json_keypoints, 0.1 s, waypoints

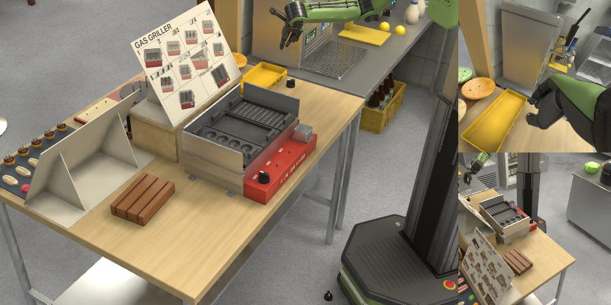R 380 -519 1045, 22 -23 -95, -73 -68 0, 21, tips 15 29 124, 24 65 125, 6 65 125, -10 40 66. Base. Camera 1235 1281 2008, -27 -76 -60, -94 33 0
{"arm": {"points": [353.4, -491.0, 1158.4, 394.8, -505.1, 1044.8, 364.6, -533.2, 1044.8], "thumb": [14.9, 28.7, 123.9], "index": [24.0, 65.1, 125.4], "middle": [6.1, 64.8, 125.4], "ring": [-9.8, 40.4, 65.8]}, "base": [0.0, 0.0, 0.000]}

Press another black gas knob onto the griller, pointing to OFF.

{"arm": {"points": [354.7, -482.3, 1151.9, 401.5, -474.8, 1036.2, 358.0, -530.3, 1036.5], "thumb": [14.9, 11.6, 124.9], "index": [24.0, 82.1, 125.4], "middle": [6.1, 82.8, 125.4], "ring": [-9.8, 40.4, 65.9]}}
